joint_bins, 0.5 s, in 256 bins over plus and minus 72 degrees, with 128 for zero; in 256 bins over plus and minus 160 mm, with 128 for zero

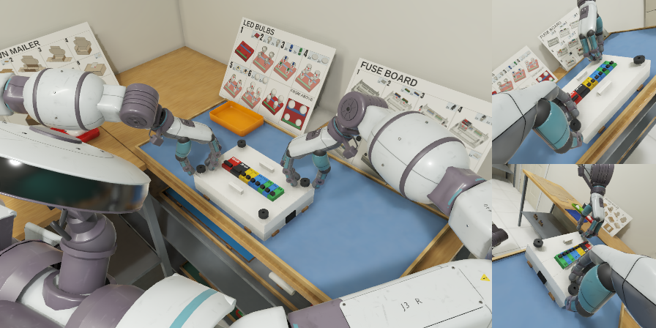R joints 133 53 -94 103 121 -64 -50, 699 -142 97, 2 0 -100, -7 100 0, 35, tips 22 31 153, 34 85 155, 9 86 154. L joints 148 61 -110 130 74 -53 41, 636 142 97, 0 1 -100, -82 57 0, 34, tips 21 -30 153, 34 -85 155, 9 -85 154. Torso joints 276. Camera -44 -398 824, 66 38 -65, 46 -89 -6

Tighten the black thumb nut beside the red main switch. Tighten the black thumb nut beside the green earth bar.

124 105 133 103 139 71 47 44 128 134 128 128 122 128 128 122 128 120 110 139 134 109 67 226 45 128 122 128 128 134 128 128 134 128 129
